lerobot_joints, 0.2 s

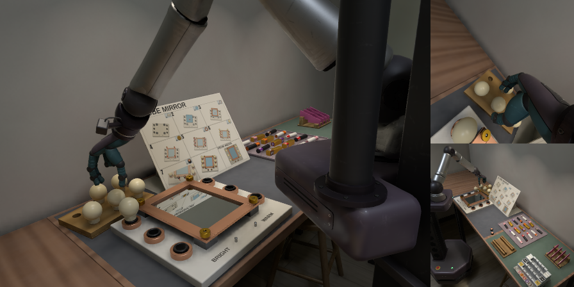R joints -68 49 -18 90 62 11 -52, 393 513 120, -1 0 -100, 58 81 0, 58, tips 15 10 124, 24 83 126, 6 83 126, -10 41 64, -22 40 58. Torso joints 732. Base. Camera -377 410 436, 93 -22 -31, -25 -97 -6
{"j1.pos": -68.2, "j2.pos": 48.8, "j3.pos": -18.0, "j4.pos": 89.7, "j5.pos": 62.1, "j6.pos": 11.3, "j7.pos": -51.9, "grip.pos": 60, "thumb_x.pos": 15.2, "thumb_y.pos": 10.3, "thumb_z.pos": 124.3, "index_x.pos": 23.6, "index_y.pos": 82.8, "index_z.pos": 125.7, "middle_x.pos": 6.0, "middle_y.pos": 83.0, "middle_z.pos": 125.6, "ring_x.pos": -9.8, "ring_y.pos": 41.0, "ring_z.pos": 63.8, "little_x.pos": -21.6, "little_y.pos": 39.6, "little_z.pos": 58.1, "t1.pos": 732.1, "forward.pos": 0.0, "left.pos": 0.0, "turn_left.pos": 0.0}

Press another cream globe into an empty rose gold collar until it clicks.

{"j1.pos": -67.1, "j2.pos": 57.5, "j3.pos": -24.1, "j4.pos": 75.6, "j5.pos": 58.8, "j6.pos": 19.4, "j7.pos": -45.3, "grip.pos": 60, "thumb_x.pos": 15.1, "thumb_y.pos": 9.8, "thumb_z.pos": 124.4, "index_x.pos": 23.6, "index_y.pos": 82.9, "index_z.pos": 125.6, "middle_x.pos": 6.0, "middle_y.pos": 83.4, "middle_z.pos": 125.6, "ring_x.pos": -9.8, "ring_y.pos": 41.0, "ring_z.pos": 65.4, "little_x.pos": -20.8, "little_y.pos": 39.5, "little_z.pos": 58.9, "t1.pos": 732.1, "forward.pos": 0.1, "left.pos": 0.1, "turn_left.pos": 0.0}
